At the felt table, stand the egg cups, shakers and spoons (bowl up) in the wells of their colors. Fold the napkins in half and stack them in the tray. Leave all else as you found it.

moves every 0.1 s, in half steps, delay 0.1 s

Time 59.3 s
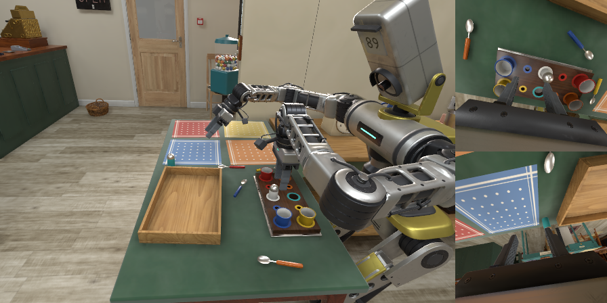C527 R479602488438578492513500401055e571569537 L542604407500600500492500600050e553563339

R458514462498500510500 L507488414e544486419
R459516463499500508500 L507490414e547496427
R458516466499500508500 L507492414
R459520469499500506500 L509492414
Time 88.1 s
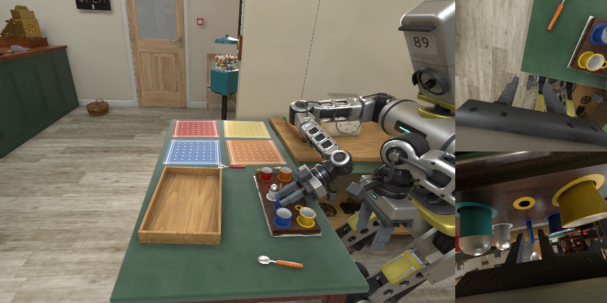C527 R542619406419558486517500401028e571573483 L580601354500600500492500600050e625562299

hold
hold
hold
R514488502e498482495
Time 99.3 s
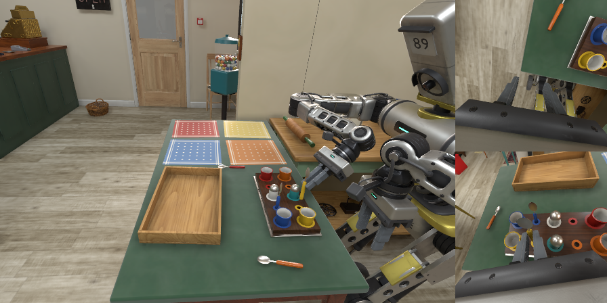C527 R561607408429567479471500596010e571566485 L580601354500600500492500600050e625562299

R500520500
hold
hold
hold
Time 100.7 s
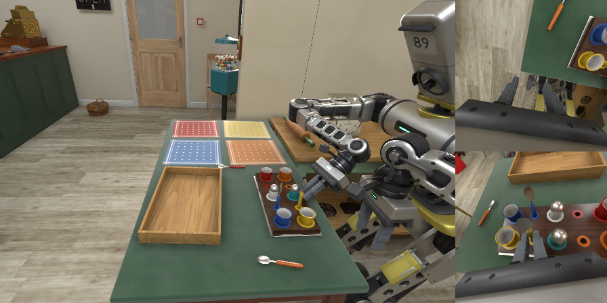C527 R560616408428566479471500596010e571571486 L580601354500600500492500600050e625562299

R500510500
R500508500
R500508500
R500506500
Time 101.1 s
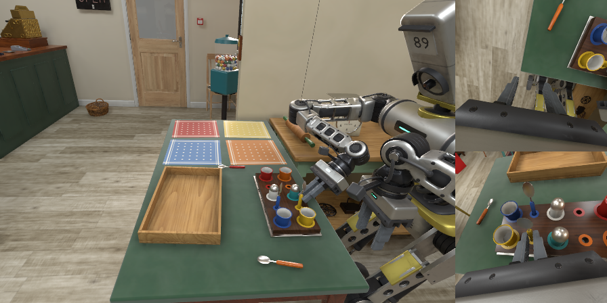C527 R560618408428566479471500596010e571572486 L580601354500600500492500600050e625562299

R500504500
hold
hold
hold
R502500501502500501518
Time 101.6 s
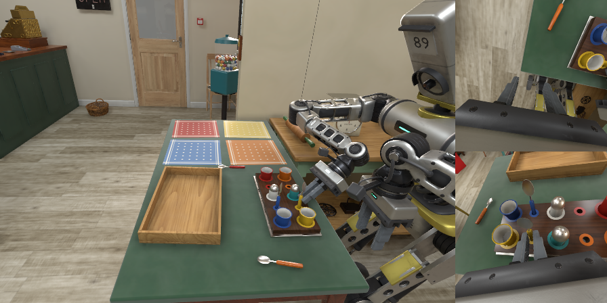C527 R560619408428566479471500596010e571573485 L580601354500600500492500600050e625562299

hold
hold
hold
hold
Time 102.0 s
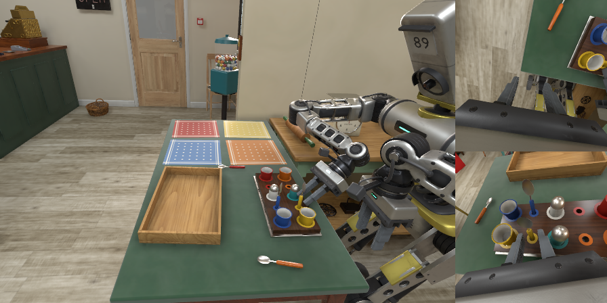C527 R561619408428566479471499596028e571573485 L580601354500600500492500600050e625562299

hold
hold
hold
R512488503 L499496502
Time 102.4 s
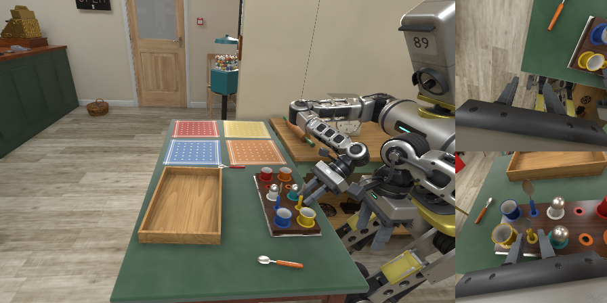C527 R561619408428566479471499596028e571573485 L580601354500600500492500600050e625562299

R524474506e498484495 L498490504
R535458511e495456491 L497486507
R536446511499504497500e493430486 L494484513
R522434510500508496500e499420487 L491482520
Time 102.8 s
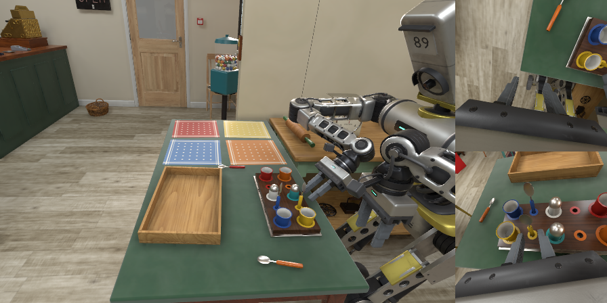C527 R565614410428566479471499596028e571568484 L580599354500600500492500600050e624561300

R504426506501512494500e503430493 L491482526
R491426511501514492500e508428508 L488484532
R482430521501514492500e511434520 L489486535
R477450542501514494500e511460546 L490490537
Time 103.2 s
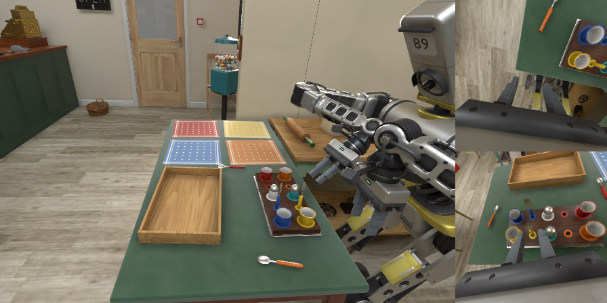C527 R567599412430569484479500598028e571552483 L578596360500600500492500600050e618560303

R477474564500512496500 L494492539
R476490577500508496500 L494494539
R476496577502508496500 L496496535
R479498567502506496500 L498496530
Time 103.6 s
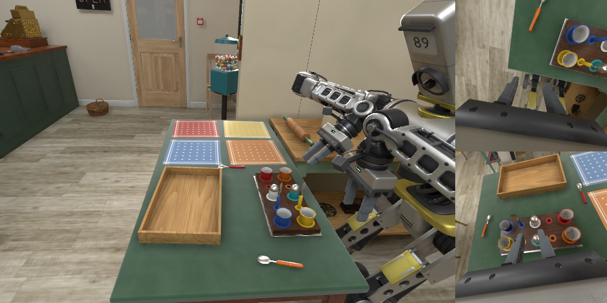C527 R562592424432572490487501599028e574548497 L576594368500600500492500600050e610558308

R484498556502504496500 L500498526
R487498545501504498500 L498498521e489486510
R491500531501504498500 L498498514
R494500515
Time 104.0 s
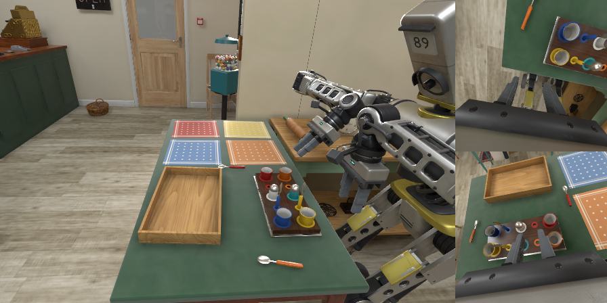C527 R559591436433574493491500600028e579549510 L576593374500600500492500600050e606557311

hold
hold
R500500500
hold
B493500500
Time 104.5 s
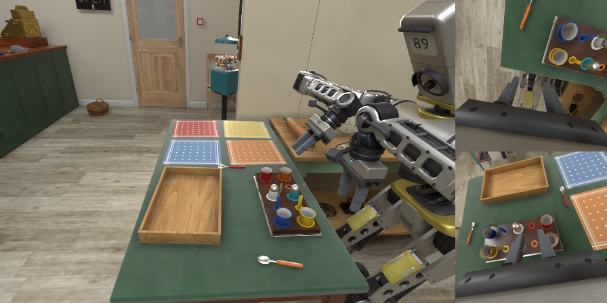C527 R558591438433574494492500600028e580550512 L576593375500600500492500600050e606556311

B480500500
B464500500
L504498502499500502500 B452500500
B444500500
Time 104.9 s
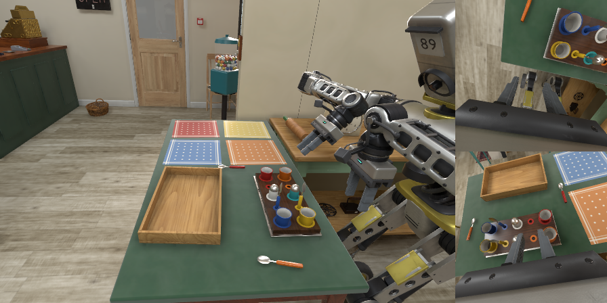C527 R565591439434574494492500600028e588550513 L583593375501600500492500600050e614556312

B440500500
B440500500
B444500501
B452500501
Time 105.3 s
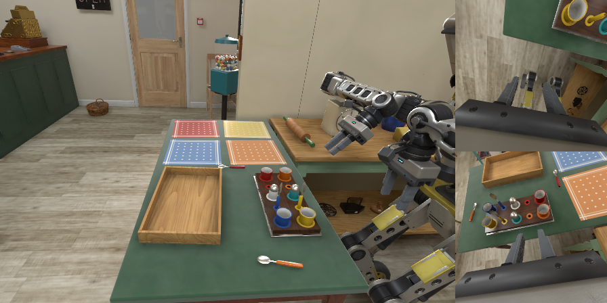C527 R591591441433574494492500600028e613550515 L609593377500600500492500600050e638556314

B464500500
B478500500
B492500500
B501500504
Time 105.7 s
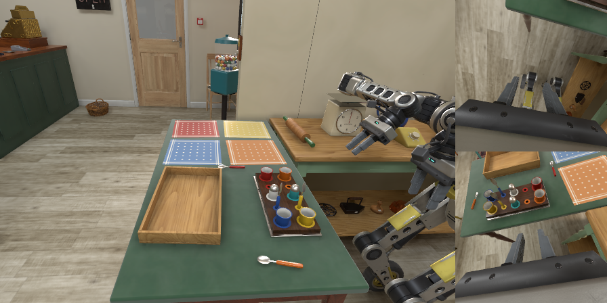C527 R607591442433574494492500600028e629550516 L625593379500600500492500600050e655556315

B505500510
B507500518
B509500525
B512500531
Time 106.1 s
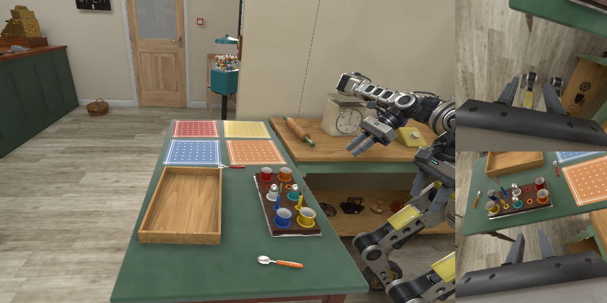C527 R605591439433574492489500599028e625550514 L625593376500600500489500599050e657556314

L501500498 B514501537
B517501544
R501500498 B519501550
B521501556
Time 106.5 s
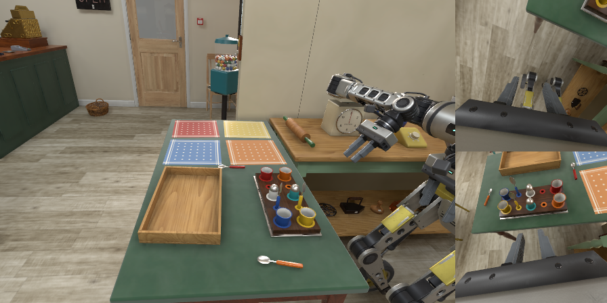C527 R599591427435574485478500598028e610550503 L625593366500600500478500598050e664556308

B523501561
L501500498500498500500 B525501565
B527502569
R501500498 B529502574
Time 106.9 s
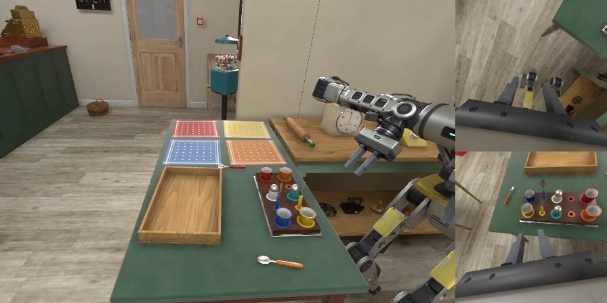C527 R591591405439574474461500592028e589550482 L628593350500600500461500592050e677556299

B530502577
B531502580
B532503582
B532503584
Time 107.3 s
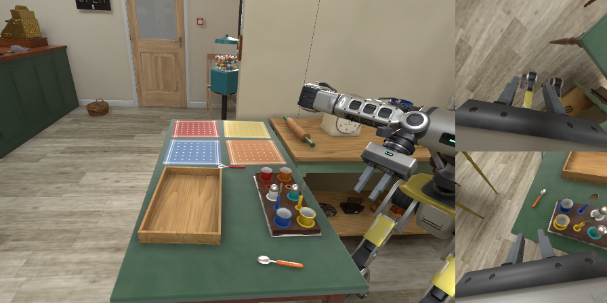C527 R587591375446574460441500581028e567550450 L636593330500600500441500580050e695556292

B533503585
B533502585
B533502585
B532502585
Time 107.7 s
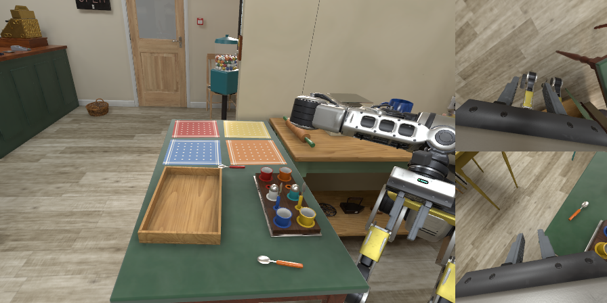C527 R591591343458574448423500563028e553550410 L649593311500600500422500563050e716556289

B532503583
B532503581
B531502579
B529502577
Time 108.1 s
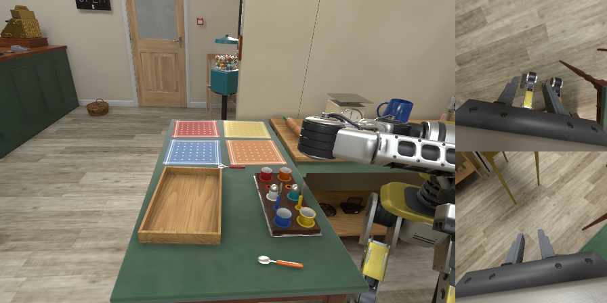C527 R602591312472574439409500542028e549550368 L667593297500600500409500542050e736556292

B528502573
B527502568
B525501564
B523501559
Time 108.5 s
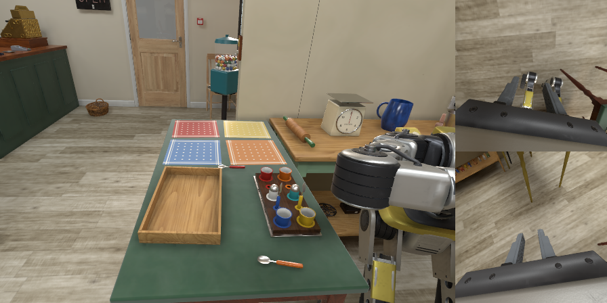C527 R618591289486574435402500521028e554550331 L685593288500600500402500521050e754556298

B520501554
B518501548
B516501543
R498500499 B514500536
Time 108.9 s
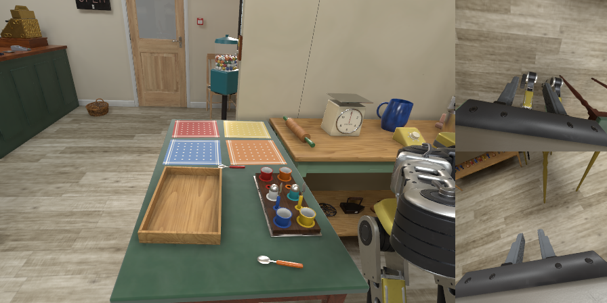C527 R633591274497574433400500505028e563550305 L699593284500600500400500504050e765556306

R498500499 L498500499 B512500529
B509500522
B506500516
R499500502 L500500500500502500500 B503500509
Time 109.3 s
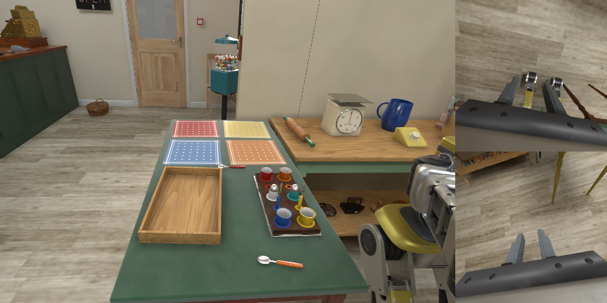C527 R643591267503574433400500495028e570550292 L707593282500600500400500495050e771556310

hold
hold
hold
B506500500
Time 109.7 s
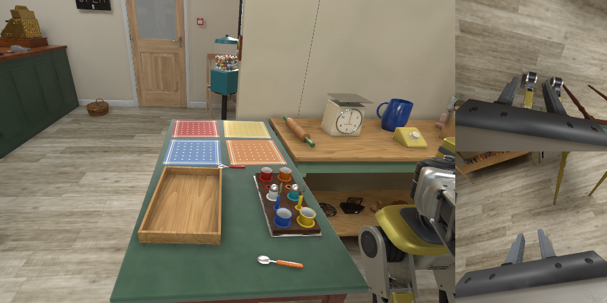C527 R644591266504574433400500494028e571550289 L708593282500600500400500494050e772556311

B517500500
B530500500
B542500500
B551500500
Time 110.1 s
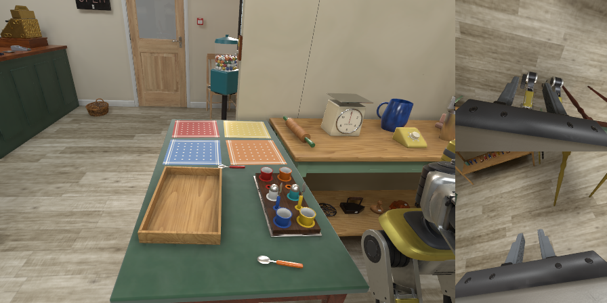C527 R645591260504574433400500494028e571550283 L709593276500600500400500494050e772556305

B558500499
B563500499
B565500499
B564500499
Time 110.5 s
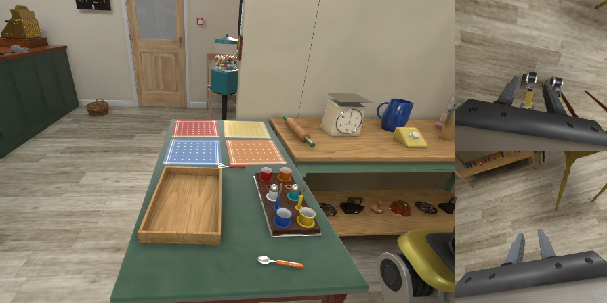C527 R646591235504574433400500494028e572550259 L710593252500600500400500495050e774556280

B559500499
B553500500
B545500500
B534500499
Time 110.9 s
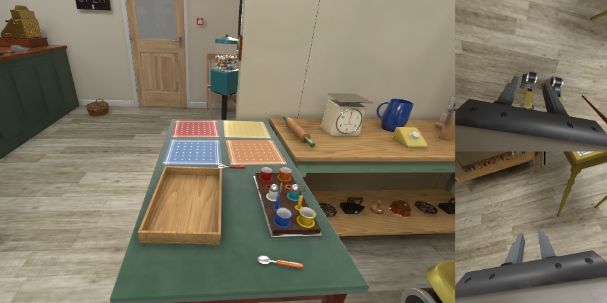C527 R647591209504574433400500494028e574550233 L711593225500600500400500495050e775556254

B522500499
B510500500
B503500497
B502500491
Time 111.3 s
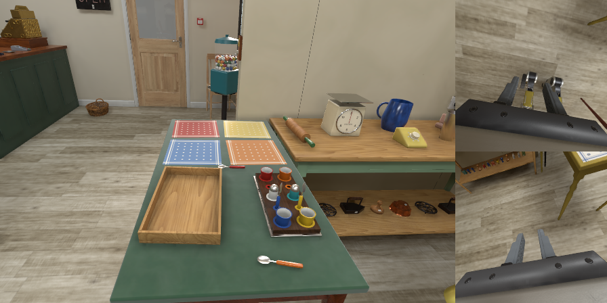C527 R648591198504574433400500494028e574550223 L712593214500600500400500495050e776556243

B506500484
B511500477
B515500470
B517499464
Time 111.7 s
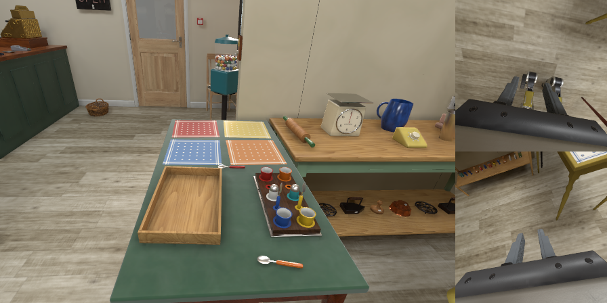C527 R643591197501574433400500499028e571550224 L708593211500600500400500499050e773556236

R498500499 L498500499 B519499458
B522499451
B525499445
B527499440
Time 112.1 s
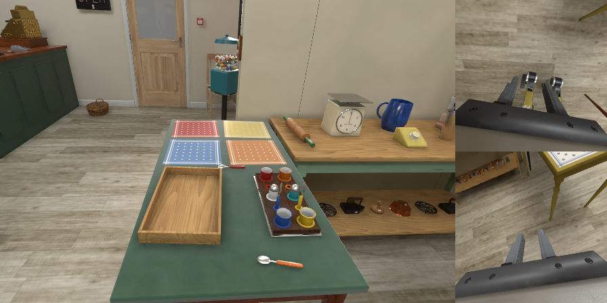C527 R630591193493574433401500511028e562550229 L696593198500600500401500512050e764556215

B529498436
R499500502 B530498431
L498500499 B532498427
B534498424
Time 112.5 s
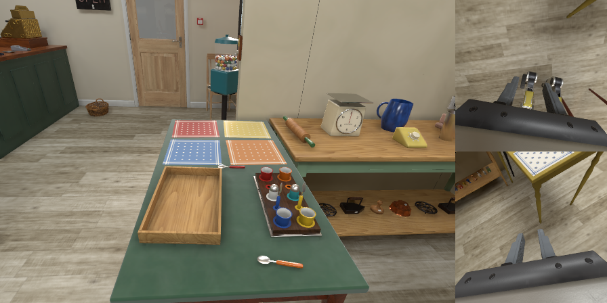C527 R609591189480574436405500530028e549550237 L675593181500600500405500530050e745556185

B535497421
B536497419
B537497417
B538497416
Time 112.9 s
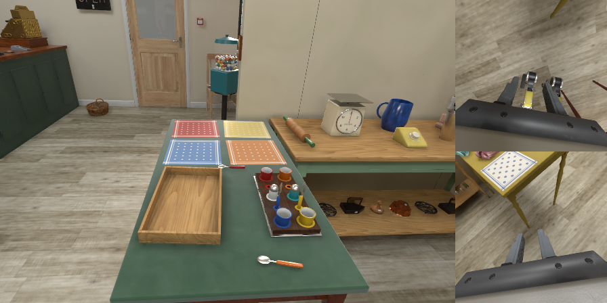C527 R583591190466574442414500551028e536550251 L645593167500600500415500552050e714556155

B538497415
B538497414
B537497415
B537497417
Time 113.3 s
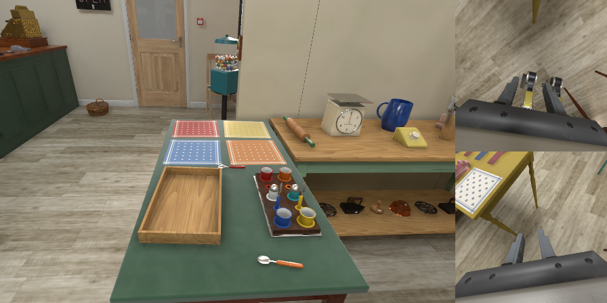C527 R556591198452574453430500571028e526550269 L610593160500600500430500572050e673556131

B536497419
B536498420
B534498423
B533498427
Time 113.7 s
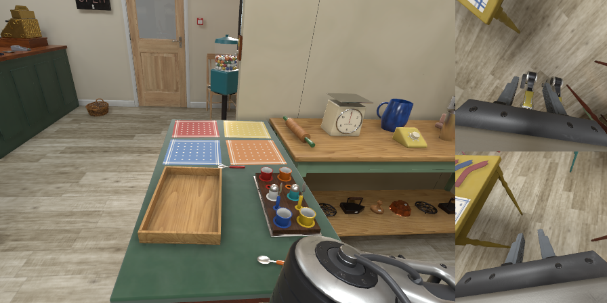C527 R532591212442574466450500586028e521550288 L576593162500600500450500587050e630556118

B531498431
B529498435
B526498439
R500500500 B524499445
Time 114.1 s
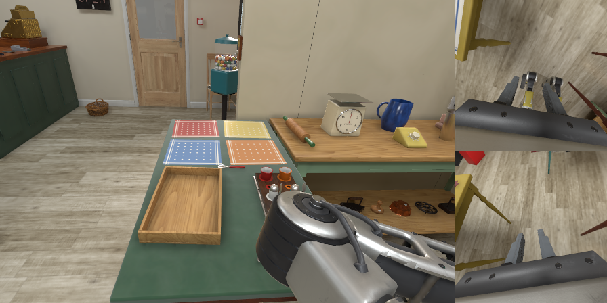C527 R516591228437574479469500595028e520550305 L547593170500600500469500595050e591556116

B522499451
B520499457
B517499463
B513500469
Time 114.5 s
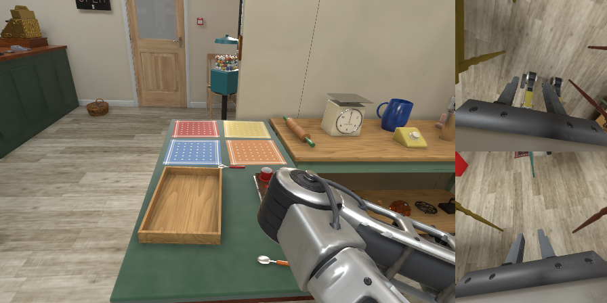C527 R506591242434574489484500599028e522550317 L528593180500600500484500599050e564556119

L501500498 B510500476
R501500498 B507500483
L501500498 B505500490
L503500499
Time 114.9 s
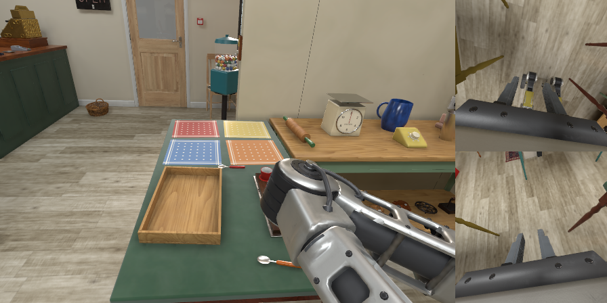C527 R502591249433574494491500600028e524550323 L520593186500600500492500600050e550556123

B504500500
B509500500
R498500499 B516500500
B522500500
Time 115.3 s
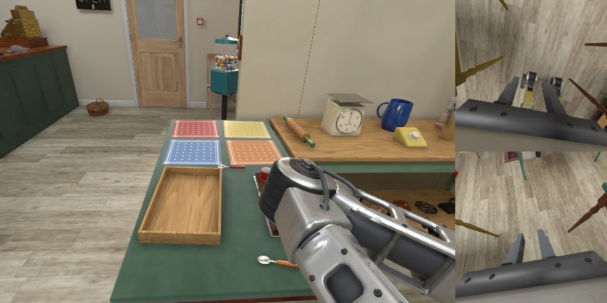C527 R500591250433574494492500600028e522550323 L518593186500600500492500600050e548556123

B528500500
B533500499
B538500499
B543500500
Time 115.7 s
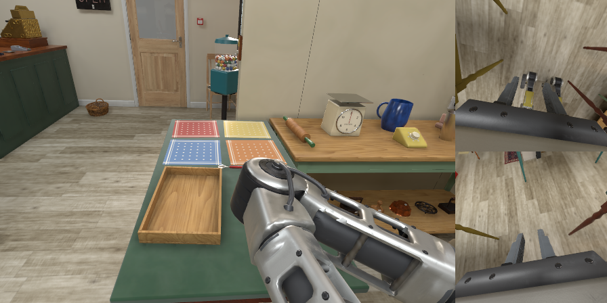C527 R489591249433574494492500600028e511550322 L506593185500600500492500600050e536556122

B548500500
B552500500
B556500500
B560500500
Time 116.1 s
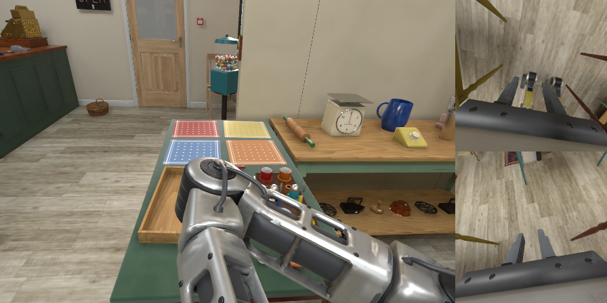C527 R468591247433574494492500600028e490550321 L486593183500600500492500600050e516556120

B564500499
B567500499
B569500500
B571500500
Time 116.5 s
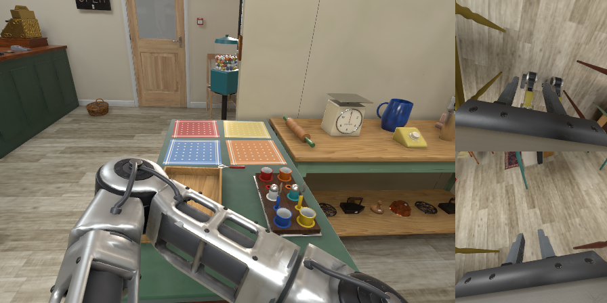C527 R441591245433574495492500600028e463550319 L459593181500600500493500600050e489556118

B572500500
B574500499
B574500499
B575500500
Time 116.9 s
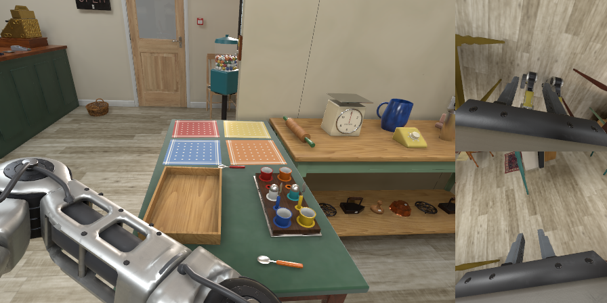C527 R410591243433574495492500600028e432550317 L428593179500600500493500600050e458556116

B574500500
B573500500
B572500500
B570500500
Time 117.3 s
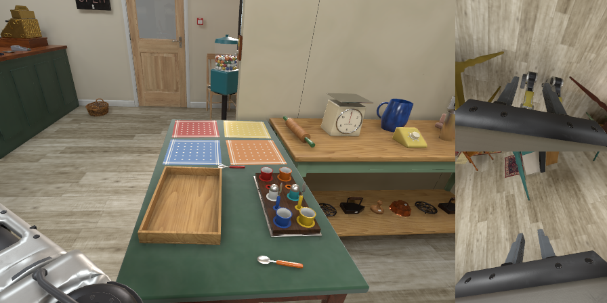C527 R378591241433574495492500600028e401550314 L396593177500600500493500600050e425556113

B568500499
B565500499
B562500500
B558500500
